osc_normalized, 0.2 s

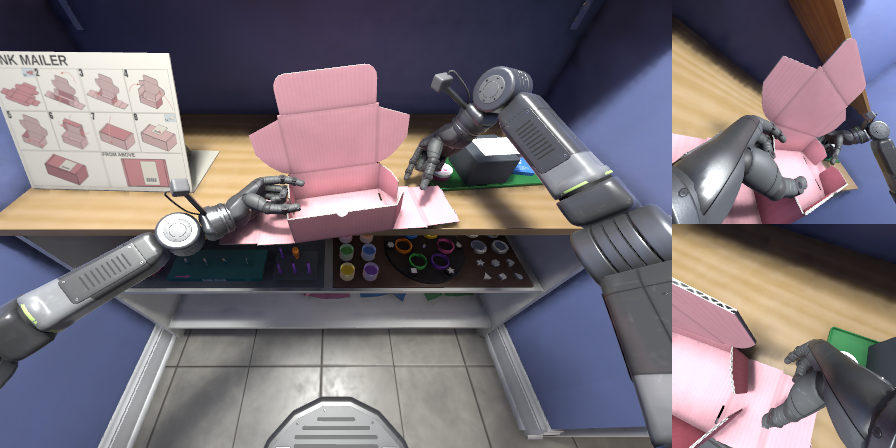R 613 -187 902, -45 39 -81, 89 11 -44, 58, tips 15 -4 125, 15 94 126, 6 43 74, -10 40 66, -22 39 59. L 533 85 919, 0 -100 -9, -100 0 -2, 41, tips 24 -9 124, 19 -86 126, 6 -43 72, -10 -40 65, -21 -39 59. Base. Head 0 40. Camera 153 0 1268, 66 0 -75, 0 -100 0

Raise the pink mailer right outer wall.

[-0.018, 0.013, -0.086, -0.025, 0.000, 0.014, -0.01, 0.000, 0.047, -0.001, 0.000, -0.013, 0.000, 0.000, 0.000, 0.000, 0.000, 0.000, 0.000, 0.000, 0.000, 0.000, 0.000, 0.000, 0.000, 0.000, 0.000, 0.000, 0.10, 0.000, 0.000, 0.000, 0.000, 0.000, 0.000, 0.000, 0.000, 0.000, 0.000, 0.000, 0.000, 0.000, 0.000, 0.000, 0.000, 0.000, 0.000, 0.000, 0.000]
